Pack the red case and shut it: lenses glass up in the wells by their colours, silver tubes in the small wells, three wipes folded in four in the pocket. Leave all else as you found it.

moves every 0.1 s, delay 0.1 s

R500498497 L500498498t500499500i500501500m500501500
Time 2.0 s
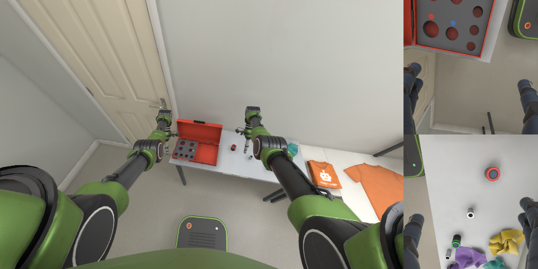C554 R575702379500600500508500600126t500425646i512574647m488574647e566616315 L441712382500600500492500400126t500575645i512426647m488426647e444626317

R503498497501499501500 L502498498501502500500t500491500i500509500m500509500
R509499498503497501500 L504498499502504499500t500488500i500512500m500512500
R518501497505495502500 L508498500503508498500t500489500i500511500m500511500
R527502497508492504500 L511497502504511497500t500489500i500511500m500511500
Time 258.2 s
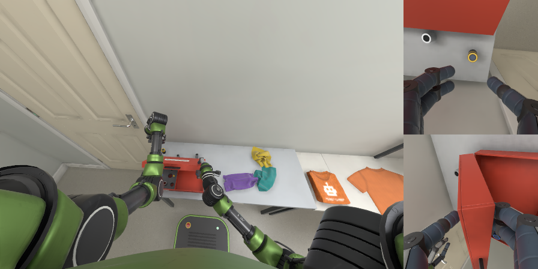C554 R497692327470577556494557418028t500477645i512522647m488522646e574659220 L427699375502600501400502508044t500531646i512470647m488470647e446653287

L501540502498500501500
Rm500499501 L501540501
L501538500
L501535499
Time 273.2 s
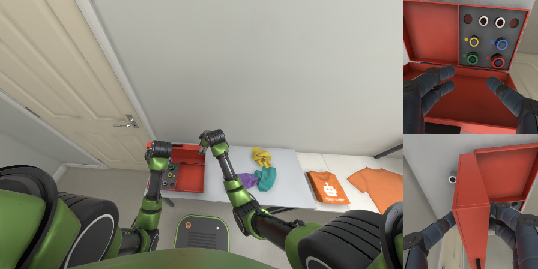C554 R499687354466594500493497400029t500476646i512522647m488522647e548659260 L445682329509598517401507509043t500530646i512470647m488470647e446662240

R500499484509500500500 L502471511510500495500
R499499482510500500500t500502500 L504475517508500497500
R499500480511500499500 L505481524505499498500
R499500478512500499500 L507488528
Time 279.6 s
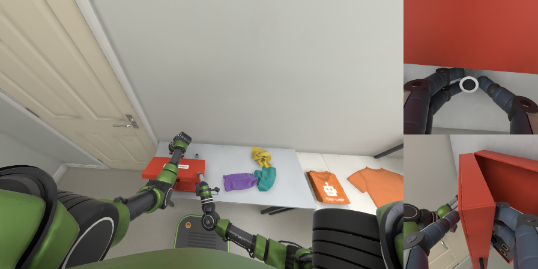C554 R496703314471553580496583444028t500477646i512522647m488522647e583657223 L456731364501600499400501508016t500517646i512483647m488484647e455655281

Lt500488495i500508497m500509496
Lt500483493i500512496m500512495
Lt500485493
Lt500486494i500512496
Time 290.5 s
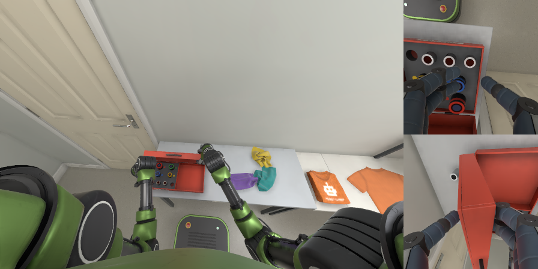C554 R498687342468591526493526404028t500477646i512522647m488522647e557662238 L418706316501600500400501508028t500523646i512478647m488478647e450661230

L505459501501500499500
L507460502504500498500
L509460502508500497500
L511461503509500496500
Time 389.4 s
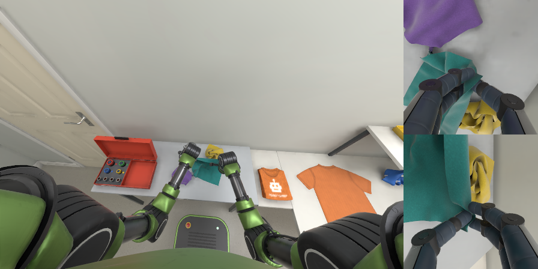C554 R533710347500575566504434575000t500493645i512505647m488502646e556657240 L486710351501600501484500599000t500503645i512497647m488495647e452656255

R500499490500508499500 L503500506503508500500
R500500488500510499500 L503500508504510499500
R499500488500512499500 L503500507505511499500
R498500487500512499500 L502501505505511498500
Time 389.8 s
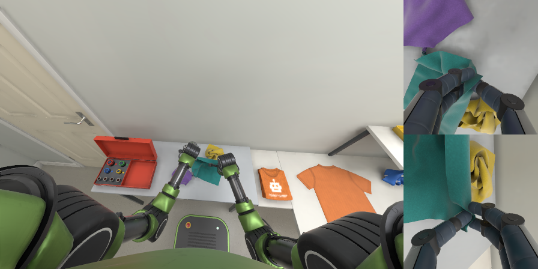C554 R533710344507575566511434574000t500493645i512505647m488502646e557657237 L487710354502600504494496600000t500503645i512497647m488495647e451656255

R498502486500511499500 L502503502506510498500
R497504484501508499500 L499505497507507498500
R496506484501505499500 L498506493508504498500
R495507484501503499500 L496507489509502497500
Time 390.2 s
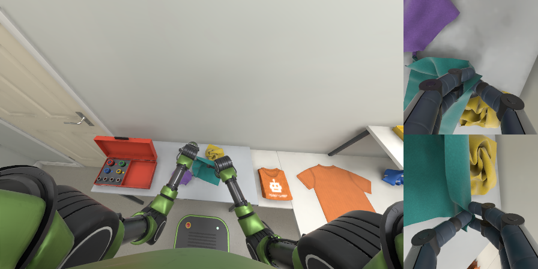C554 R533711340516575565519433572000t500493645i512505647m488502646e558657235 L487711355504599510504490599000t500502645i512497647m488495647e450656253

R496508484501502499500 L496508486509502497500
R495508484501502499500 L495508485509501497500
R495508485501502499500 L495508485508501497500
R495509485501502499500 L495509486508501497500
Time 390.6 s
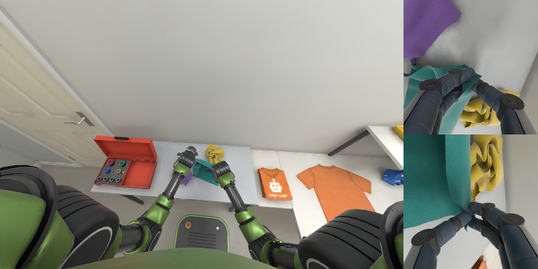C554 R531714334519573565521432570000t500493645i512505647m488502646e560657231 L486714351509597522506478597000t500502645i512497647m488495647e445657242

R496510485501502499500 L495509486508501497500
R496511486 L495510486507501498500
R496511486501501500500 L495510486506501498500
R496512487501501500500 L496511486505501498500
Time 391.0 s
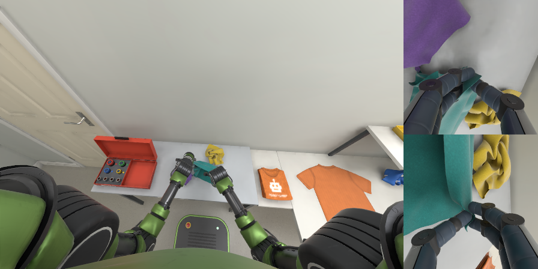C554 R530718330522572565522431569000t500493645i512505647m488502646e561656229 L484718347512595529506470595000t500502645i512497647m488495647e443656236

R497512487 L496511487505501498500
R497512487501501499500 L496512487504501499500
R497512487 L497511487504501499500
R497511488 L497511488504500499500
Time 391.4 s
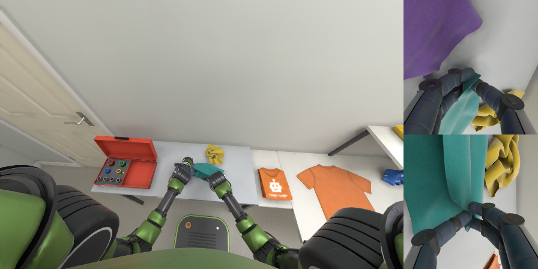C554 R528723325523571566522430568000t500493645i512505647m488502646e563656227 L483722342514592535507464593000t500502645i512497647m488495647e440655229

R497509490 L497509490504500498500
R498507492 L498507492
R499505494500501500500 L498505494502501499500
hold
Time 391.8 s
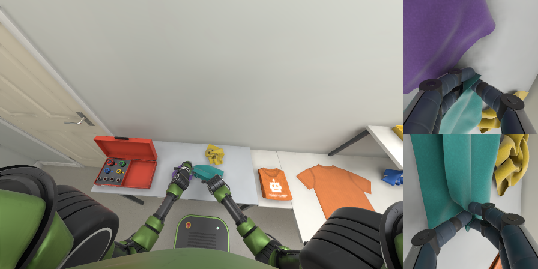C554 R527726322523571566522430568000t500493645i512505647m488502646e564656226 L482725339516591539507460591000t500502645i512497647m488495647e439654227

hold
hold
Rt500520489 Li500517491
Rt500513493i500489494m500492495 Lt500487492i500510494m500511494
Rt500499498i500502498m500505499 Lt500504498i500496498m500498498
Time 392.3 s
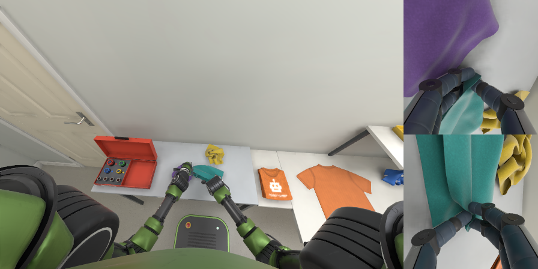C554 R527726321524571566523430568000t500493645i512505647m488503646e564656226 L482726339516590539507459591000t500502645i512497647m488495647e438654226

Rt500490500i500511499m500514500 Lt500515500i500487499m500488499
Rt500487501i500513500m500515501 Lt500517501i500485500m500487500
Rt500489502m500513502 Lt500515501i500487501m500488500
Rt500495501i500505501m500505501 Lt500506501i500494501m500495501
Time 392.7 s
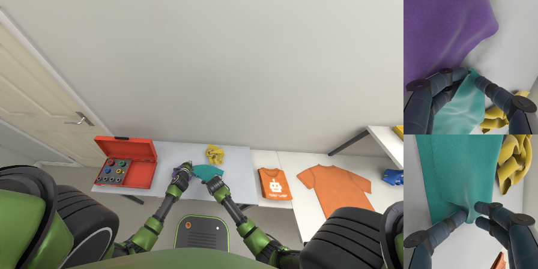C554 R527726321524571566523430568018t500482645i512517647m488517646e564656226 L482726339516590540507459591018t500518645i512483646m488483646e438654226

Rt500499500i500501500 Lt500501500i500499500m500499500
Li500501500
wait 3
R502498496 L498496497
R505496492 L496492496
R510493486 L492487494
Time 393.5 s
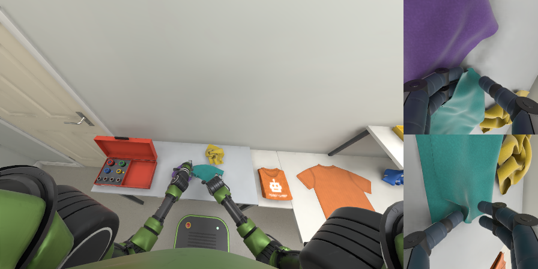C554 R527726321524571566523430568020t500481645i512518647m488518647e565656226 L482725338516590540507459591020t500519645i512482646m488482647e438654226

R513491483 L490484492
R511489484499502503500 L489484491499499501500
R508488488498504506500 L490485491497498501500
R504488494496507510500 L492488492495497501500
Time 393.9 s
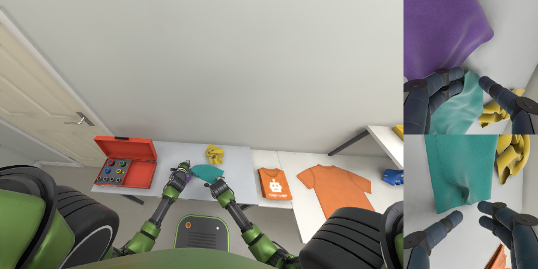C554 R532722315523573565526432568020t500481645i512518647m488518647e568654219 L478719336515591538506460592020t500519645i512482646m488482647e437653221

R503489498495509513500 L493491495494497500500
R501490500495510514500 L494493495493497500500
R500489501495510515500 L494493495493497500500
R500489501495510515500 L495492494493497501500
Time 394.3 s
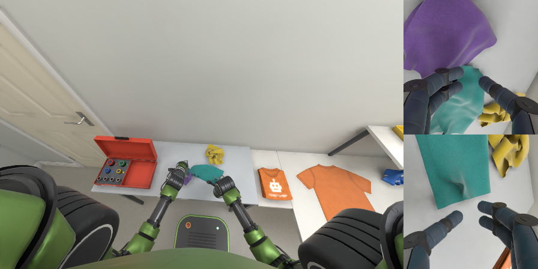C554 R532719315517580557545442568020t500481645i512518647m488518647e567654217 L475717334514594532503468595020t500519645i512482646m488482647e438653220

R500488501494510515500 L495493494494498501500
R499488502494511515500 L495493494494497501500
R499489502494511514500 L494494494493497501500
R499489503495510514500 L495493495493497501500
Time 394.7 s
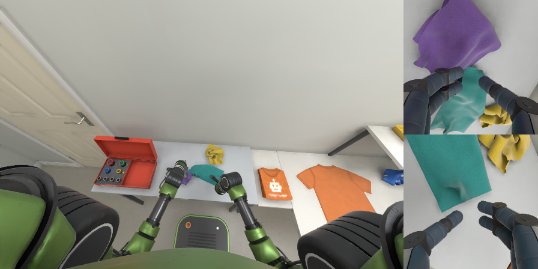C554 R532715315510586550561455565020t500481645i512518647m488518647e564654217 L474715332512596525500474597020t500519645i512482646m488482647e438653220

R499490503495510514500 L495493495493497501500
R498491503495510515500 L496494495493497500500
R498492503495511514500 L496494495494497500500
R496493504494512512500 L497495496495498501500
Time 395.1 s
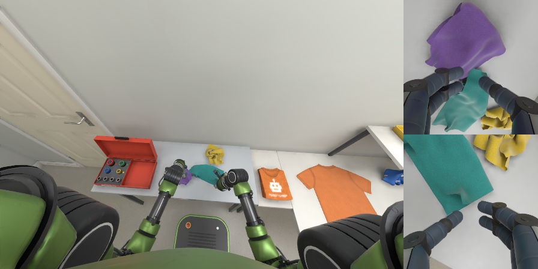C554 R531712316499590543577474558020t500481645i512518647m488518647e561655217 L472712330511598517496484599020t500519645i512482646m488482647e439653221

R495494505493514509500 L498496497496498502500
R493495506493515507500 L499497498497498502500
R493496507493516506500 L499498498497497501500
R492498507492516505500 L499497498497497501500
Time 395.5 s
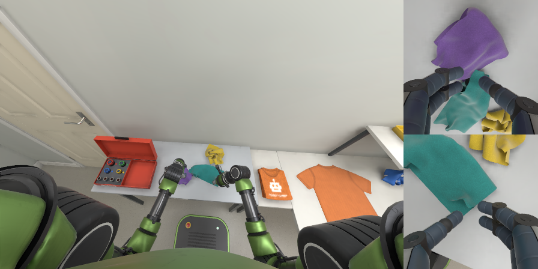C554 R529710318497593535589486544020t500481645i512518647m488518647e560655221 L471711329509599512494488599020t500519645i512482646m488482647e439654223

R492498508492516505500 L499497498497497502500
R492498509493516505500 L499497498497498502500
R491499508493517506500 L500498499497498502500
R491498508493517506500 L500498499497498501500
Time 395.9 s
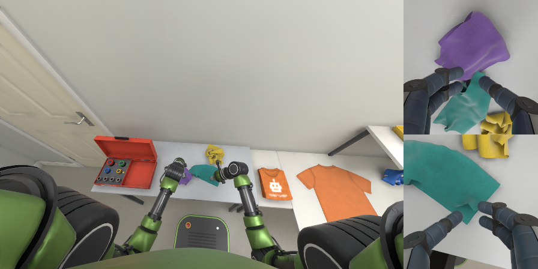C554 R526710321497596527597496526020t500481645i512518647m488518647e559656226 L471710328506599509491492599020t500519645i512482646m488482647e440654225

R491498508492516506500 L500498498497497501500
R492498508492516505500 L500498498498497502500
R492499509493516505500 L500498498498497502500
R492499508493516505500 L500498499497498502500
